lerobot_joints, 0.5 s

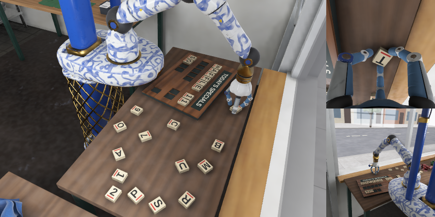R joints -3 54 0 83 0 43 28, 598 30 18, -1 0 -100, 91 -42 -1, 44, tips 0 -28 146, 27 14 146, -27 14 146. Torso joints 575. Base. Camera 658 -837 777, -31 65 -69, 90 43 0
{"j1.pos": -2.9, "j2.pos": 54.3, "j3.pos": 0.2, "j4.pos": 83.0, "j5.pos": 0.1, "j6.pos": 43.0, "j7.pos": 27.7, "grip.pos": 31, "thumb_x.pos": 0.0, "thumb_y.pos": -28.2, "thumb_z.pos": 145.5, "index_x.pos": 27.1, "index_y.pos": 13.7, "index_z.pos": 146.3, "middle_x.pos": -27.2, "middle_y.pos": 14.3, "middle_z.pos": 146.4, "t1.pos": 575.3, "forward.pos": 0.0, "left.pos": 0.0, "turn_left.pos": 0.0}

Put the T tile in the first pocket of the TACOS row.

{"j1.pos": -3.0, "j2.pos": 52.3, "j3.pos": 0.3, "j4.pos": 84.0, "j5.pos": 0.0, "j6.pos": 44.2, "j7.pos": 27.4, "grip.pos": 18, "thumb_x.pos": 0.0, "thumb_y.pos": -24.2, "thumb_z.pos": 144.7, "index_x.pos": 19.1, "index_y.pos": 11.3, "index_z.pos": 144.4, "middle_x.pos": -18.7, "middle_y.pos": 10.8, "middle_z.pos": 144.5, "t1.pos": 575.4, "forward.pos": -0.1, "left.pos": 0.0, "turn_left.pos": 0.0}
